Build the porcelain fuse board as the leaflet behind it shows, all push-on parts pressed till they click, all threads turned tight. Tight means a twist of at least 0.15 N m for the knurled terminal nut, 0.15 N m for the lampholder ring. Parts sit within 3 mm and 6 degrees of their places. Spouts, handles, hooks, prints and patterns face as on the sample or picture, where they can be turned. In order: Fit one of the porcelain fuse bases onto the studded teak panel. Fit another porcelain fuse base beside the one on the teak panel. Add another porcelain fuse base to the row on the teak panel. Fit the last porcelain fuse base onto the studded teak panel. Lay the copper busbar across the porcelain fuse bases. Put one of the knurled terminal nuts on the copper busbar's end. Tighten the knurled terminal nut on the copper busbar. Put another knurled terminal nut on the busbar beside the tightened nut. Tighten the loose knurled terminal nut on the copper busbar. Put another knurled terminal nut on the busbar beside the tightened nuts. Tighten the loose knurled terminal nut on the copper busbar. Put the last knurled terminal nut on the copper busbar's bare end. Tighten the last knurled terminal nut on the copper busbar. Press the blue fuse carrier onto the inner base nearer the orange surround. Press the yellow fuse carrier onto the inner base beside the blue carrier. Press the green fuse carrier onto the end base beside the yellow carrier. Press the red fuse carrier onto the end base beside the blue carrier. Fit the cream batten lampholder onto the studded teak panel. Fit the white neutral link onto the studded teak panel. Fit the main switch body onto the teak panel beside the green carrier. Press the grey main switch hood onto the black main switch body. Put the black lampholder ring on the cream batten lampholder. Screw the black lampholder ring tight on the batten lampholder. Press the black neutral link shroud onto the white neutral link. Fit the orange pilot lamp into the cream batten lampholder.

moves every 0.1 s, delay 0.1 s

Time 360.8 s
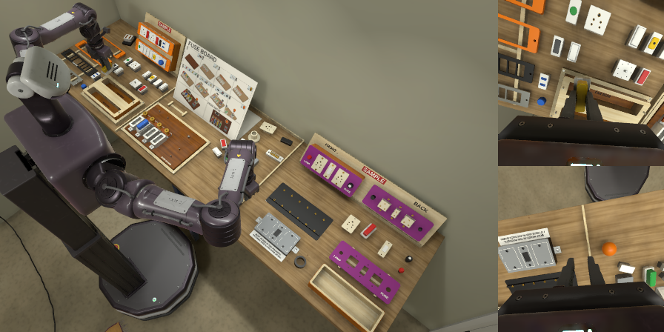C558 R499787399499600500430499572024e486691331 L330789571500600501589501454017e302702505

B502485508
B501493503
B500488505
B499475512
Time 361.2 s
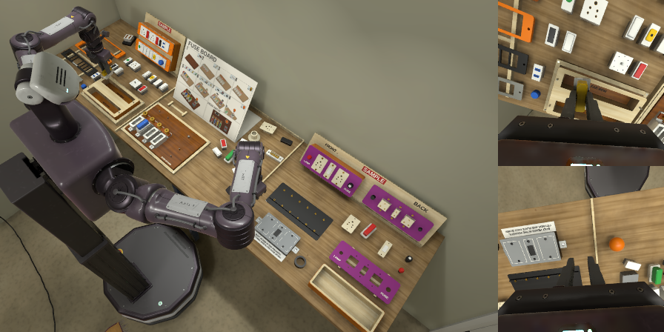C558 R502786398500600500429500570024e492691330 L330790567500600500590500456017e305702500

L502497496500500500500 B499460519
B500450523
B500444526
B500442527
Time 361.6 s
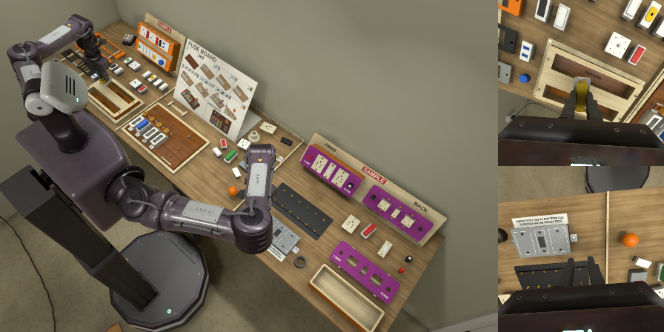C558 R516787392499600500424499565024e509691323 L333788549500600500592500462017e311702481

B500444526
B500451523
B500461519
B500473513
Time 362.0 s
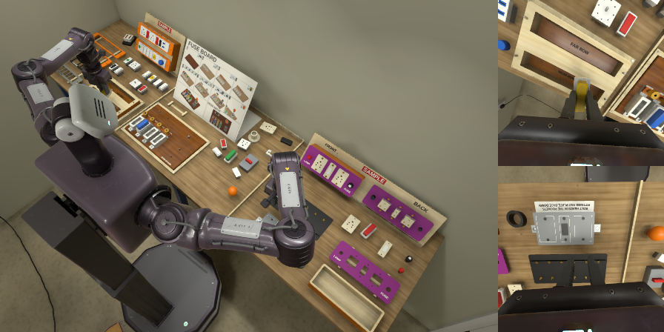C558 R531787388499600500420499560024e529691319 L337789530500600500595500469017e320702461

B500486507
B499493504
B497487507
B495473513
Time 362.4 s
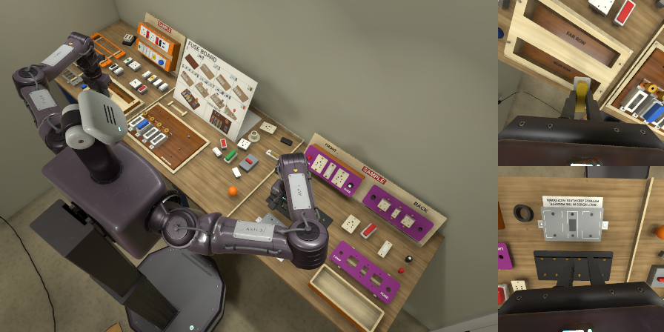C558 R533786387500600499419500558024e534691318 L336790526500600500596500471017e322702456

B493460520
B492450524
B491444526
B491442527
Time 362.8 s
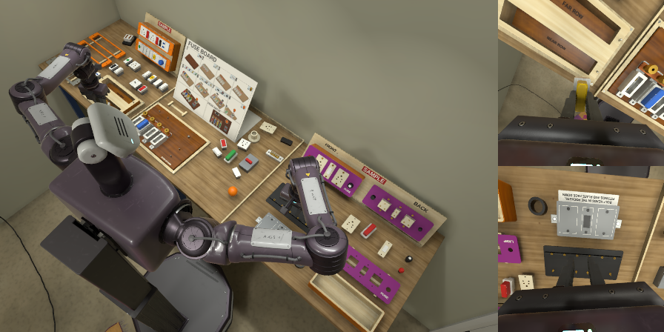C558 R546787380499600500415499552024e551691311 L340788506500600500597500477017e329702435

B491445527
B493452524
B494463519
B496475513
